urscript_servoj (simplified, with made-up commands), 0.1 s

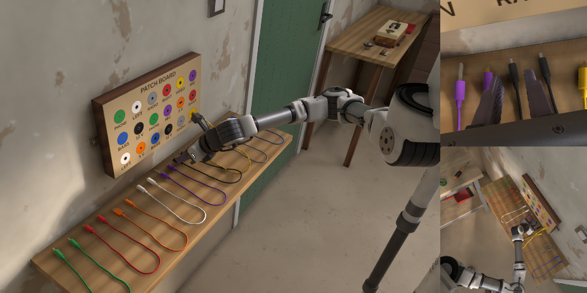R joints 68 73 -100 115 -151 66 -113, 819 -76 874, 70 -10 -70, -15 -99 0, 27. Torso joints 687. Base. Camera 417 737 1608, 26 -75 -61, -93 -36 5
servoj([1.1806, 1.2732, -1.7538, 2.0039, -2.6314, 1.1506, -1.9664])
rq_move(193)
set_torso([0.687])
set_base([0.000, 0.000, 0.0000])

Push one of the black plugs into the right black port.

servoj([1.1518, 1.2702, -1.7607, 1.9441, -2.6145, 1.1218, -1.9866])
set_base([0.000, 0.000, -0.0001])
